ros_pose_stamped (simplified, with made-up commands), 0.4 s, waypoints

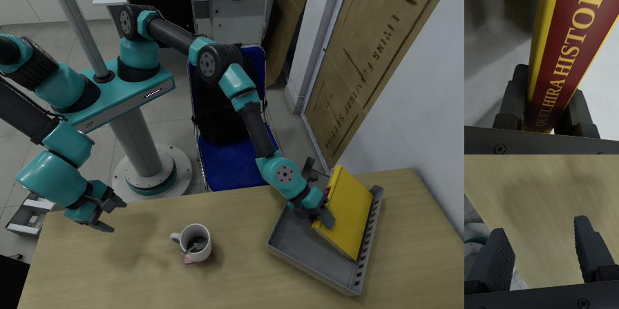R 628 -254 890, 32 23 -92, 59 -80 1, 58. L 1003 179 834, 86 14 -49, 47 16 87, 26. Camera 1015 -188 1509, -43 39 -81, 66 75 1
right_pose: {position: {x: 0.6283, y: -0.2537, z: 0.8901}, orientation: {x: -0.930, y: -0.307, z: -0.192, w: 0.060}}
right_gripper: {position: 0.0584}
left_pose: {position: {x: 1.0033, y: 0.1792, z: 0.8343}, orientation: {x: 0.531, y: 0.680, z: 0.370, w: 0.345}}
left_gripper: {position: 0.0262}

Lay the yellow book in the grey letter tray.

right_pose: {position: {x: 0.6283, y: -0.2536, z: 0.8902}, orientation: {x: -0.930, y: -0.307, z: -0.192, w: 0.061}}
left_pose: {position: {x: 1.0026, y: 0.1792, z: 0.8293}, orientation: {x: 0.535, y: 0.686, z: 0.359, w: 0.338}}
left_gripper: {position: 0.0608}
